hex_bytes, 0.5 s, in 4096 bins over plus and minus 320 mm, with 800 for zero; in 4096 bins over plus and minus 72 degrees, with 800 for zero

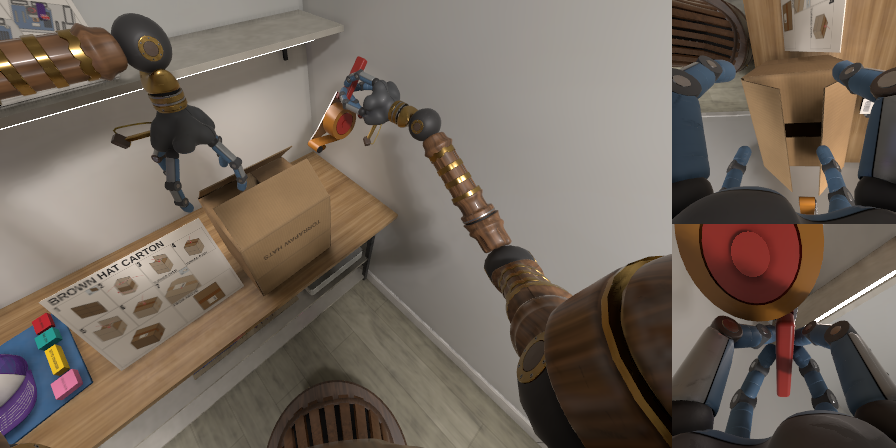R 45 378 840, -67 1 74, -13 -99 -10, 23, tips 0 -23 176, 21 5 175, 5 20 176, -19 -5 175. L -317 435 479, 1 100 -9, -99 3 15, 156, tips 0 88 179, 88 0 179, 0 -88 179, -87 0 179. Base. Camera 906, 0 78 62, 100 0 0

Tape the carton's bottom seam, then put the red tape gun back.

7994F38037FF804A15F5880080080080080080080080080080080080067279499A7DB785759333800800800800800800800800800800800800800800800
